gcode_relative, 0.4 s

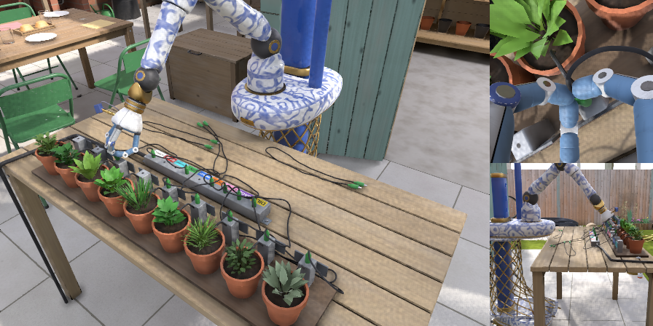R 669 -135 115, 61 -9 -79, -75 -40 -53, 3, tips 0 -6 134, 14 2 132, -9 2 132. Base. Camera 1151 736 736, -64 -49 -58, -60 80 -1

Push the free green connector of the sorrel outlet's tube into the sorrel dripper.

G91 G1 X-2.9 Y2.8 Z3.8 A2.0 B10.3 C4.1 S0.3
